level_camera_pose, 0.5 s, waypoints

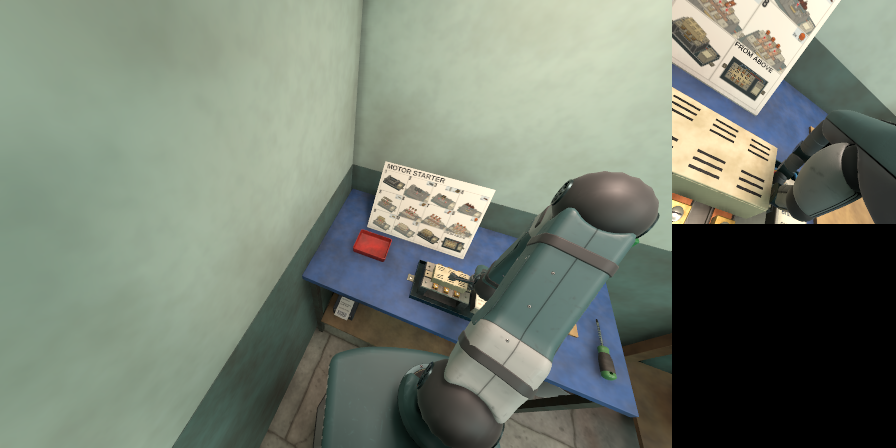R 466 808 376, 3 100 2, 64 -3 77, 0, tips 16 39 123, 17 52 124, 6 44 68. Base. Camera 906, 0 78 63, 100 0 0
R616702344503600502564497577000t500500500i500500500m500500500 B500500500

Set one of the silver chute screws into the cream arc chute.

R617698344503600502565497576000t500496500i500505500m500499502
